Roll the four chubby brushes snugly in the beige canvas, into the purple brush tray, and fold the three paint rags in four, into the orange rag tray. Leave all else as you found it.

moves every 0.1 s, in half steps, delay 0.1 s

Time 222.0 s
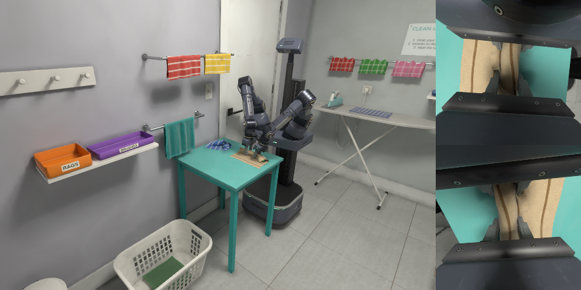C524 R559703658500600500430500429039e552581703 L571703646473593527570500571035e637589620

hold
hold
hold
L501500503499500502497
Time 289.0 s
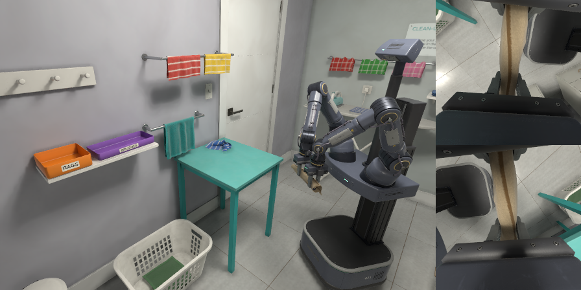C524 R624687557501600500402501481029e648574609 L630687528500600500598500519030e675573496

B506507489
B505506490
B505505492
B504504493
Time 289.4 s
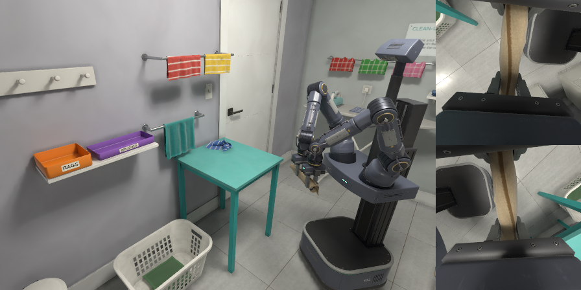C524 R622687557501600500401501484029e647574608 L627687528500600500599500516030e672573495

B503504495
B502503497
hold
B501500499
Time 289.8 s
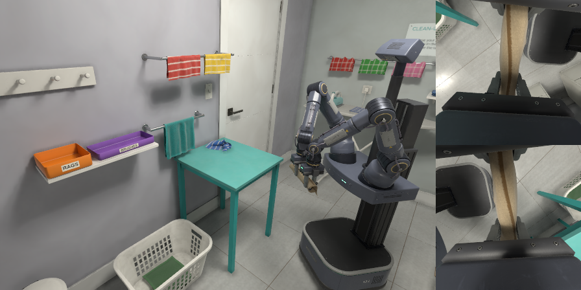C524 R621687557501600500401501486029e647574607 L625687528500600500599500514030e669573494

B501501497
B502503496
B503504494
B505505493
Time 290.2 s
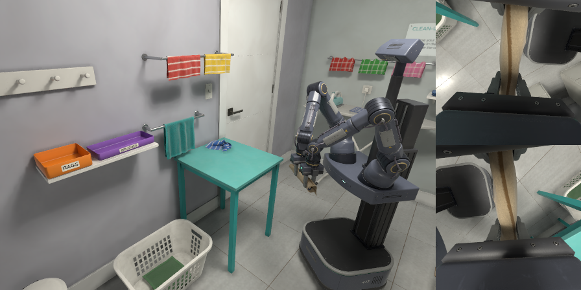C524 R620687557501600500401501486029e646574607 L624687528500600500599500514030e668573494

B505506491
R502500501500500500506 B506506490
R502498501 B506507489
B507507489
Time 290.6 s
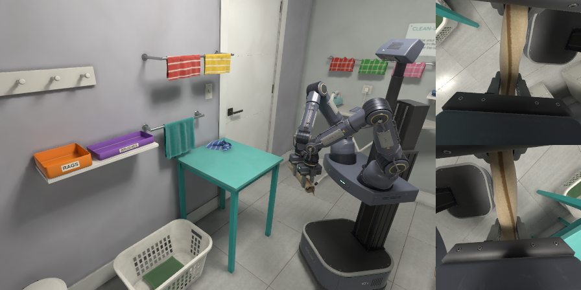C524 R618687557501600500401501489029e645574606 L621687528500600500599500511030e663573492

B507508489
B507508488
B507508488
B507507489
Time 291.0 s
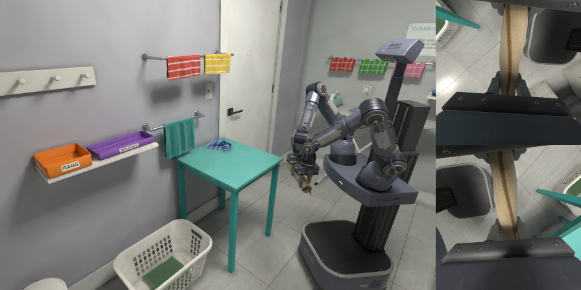C524 R615687557501600500400501492029e645574606 L618687527500600500600500508030e660573491

B506506490
B505506491
B504505492
B503504494
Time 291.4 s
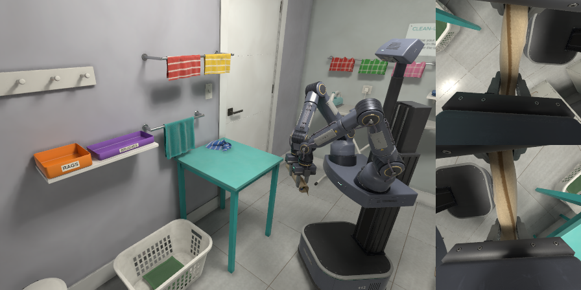C524 R613687557501600500400501496029e644574605 L614687527500600500600500505030e654573489

B503503496
hold
hold
B500501498
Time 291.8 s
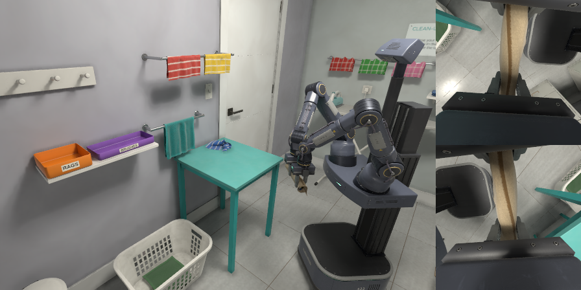C524 R612687557501600500400501497029e643574604 L613687527500600500600500504030e653573489

B502502496
B503503495
B504504494
B505505492
